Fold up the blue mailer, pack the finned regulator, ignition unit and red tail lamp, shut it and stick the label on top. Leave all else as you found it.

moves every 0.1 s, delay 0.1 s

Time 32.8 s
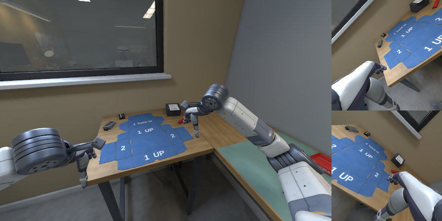C527 R530587367500600500469500595096t515488623i521606624m504606625r487607622l472604602e601584315 L430598320500600500531500405096t515512623i521394624m504394625r487393622l472396602e370573253 E482527

hold
E505510
E515535
E528566
E538588
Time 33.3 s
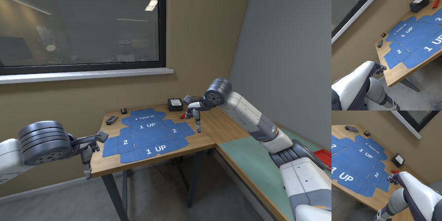C531 R534586367500600500472500596096t515488623i521606624m504606625r487607622l472604602e603582312 L433596322500600500528500404096t515512623i521394624m504394625r487393622l472396602e371572257 E484531

E538589
E529567
hold
hold
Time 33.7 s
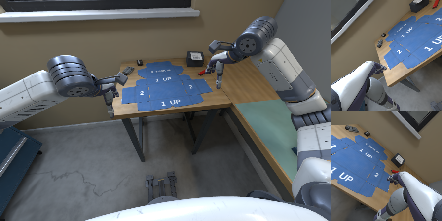C550 R554578363500600500486500599096t515488623i521606624m504606625r487607622l472604602e615575299 L447589333500600500514500401096t515512623i521394624m504394625r487393622l472396602e376564277 E492550

hold
hold
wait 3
R500498500 L500498500
R500493500e500493500 L500493500e500493500
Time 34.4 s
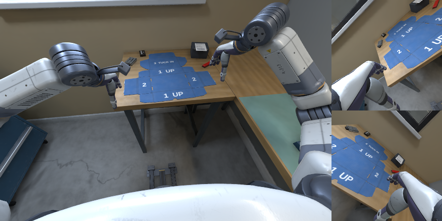C552 R556577362500600500488500599096t515488623i521606624m504606625r487607622l472604602e616574297 L449588334500600500512500401096t515512623i521394624m504394625r487393622l472396602e377563280 E493552

R500487500e500486500 L500487500e500486500
R500481500e500480500 L500481500e500481500
R500476499e499478501 L500476499e500478501
R500472500e499476502 L500472500e501476501
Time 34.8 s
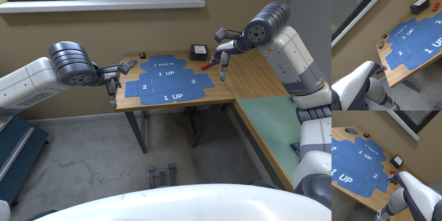C552 R556577362500600500488500599096t515488623i521606624m504606625r487607622l472604602e616575297 L449587334500600500512500401096t515512623i521394624m504394625r487393622l472396602e377564280 E493552

R500474500e499476501 L500474500e500476501
R500477500e500477500 L500477500e500477500
R500479500e500478499 L500479500e500478500
R500476500e500476500 L500476500e500476500
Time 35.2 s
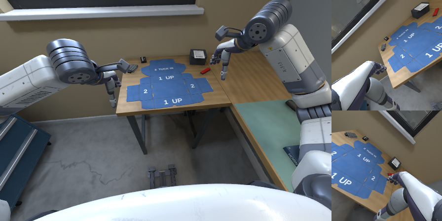C552 R556576362500600500488500599096t515488623i521606624m504606625r487607622l472604602e615574298 L449586334500600500512500401096t515512623i521394624m504394625r487393622l472396602e377564280 E493552

R500476500e500476500 L500476500e500476500
R500476500e500476500 L500477500e500476500
R500477500e500477500 L500478500e500477500
R500478500e500477500 L500478500e500478500
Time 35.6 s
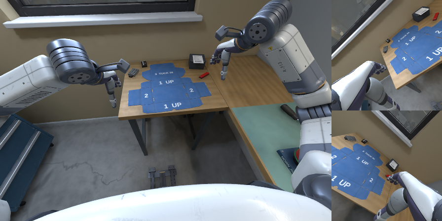C552 R556576362500600500488500599096t515488623i521606624m504606625r487607622l472604602e615574298 L449587334500600500512500401096t515512623i521394624m504394625r487393622l472396602e377564280 E493552

R500478500e500478500 L500477500e500478500
R500477500e500477500 L500477500e500477500
R500478500e500477500 L500478500e500477500
R500479500e500478500 L500479500e500478500
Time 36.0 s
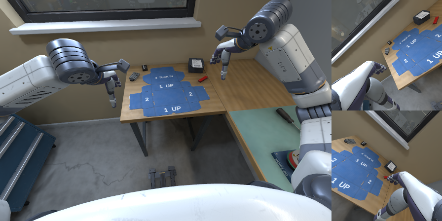C552 R556576362500600500488500599096t515488623i521606624m504606625r487607622l472604602e615574298 L449586334500600500512500401096t515512623i521394624m504394625r487393622l472396602e377564280 E493552

R500479500e500479500 L500479500e500479500
R500481500e500480499 L500481500e500480499
R500487500e501483497 L500486500e499483498
R500494500
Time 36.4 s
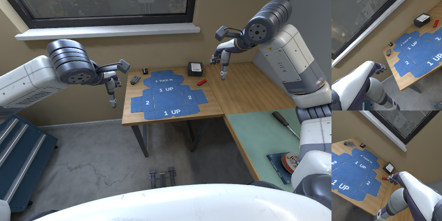C552 R556576362500600500488500599096t515488623i521606624m504606625r487607622l472604602e615575298 L449587334500600500512500401096t515512623i521394624m504394625r487393622l472396602e377564280 E493552

L500499500
hold
hold
hold
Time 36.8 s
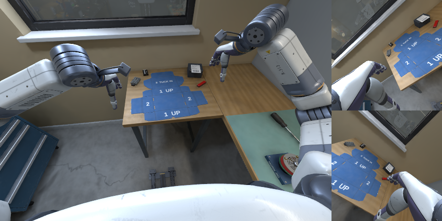C552 R556578362500600500488500599096t515488623i521606624m504606625r487607622l472604602e616574297 L449589334500600500512500401096t515512623i521394624m504394625r487393622l472396602e377564279 E493552

hold
B503500500
B514500500
B530500500
